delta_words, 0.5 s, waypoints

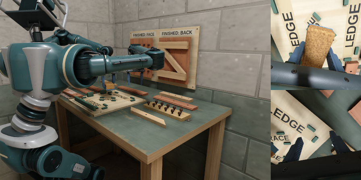R -4 248 1106, -1 100 0, 100 1 5, 66. L -171 260 1108, 0 100 1, -93 0 -36, 51. Base. Camera 361, 0 26 97, 100 1 0

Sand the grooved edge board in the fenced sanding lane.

R right 0 tipaway 0 L left 1 away 1 tipaway 0 close 10 B502498452
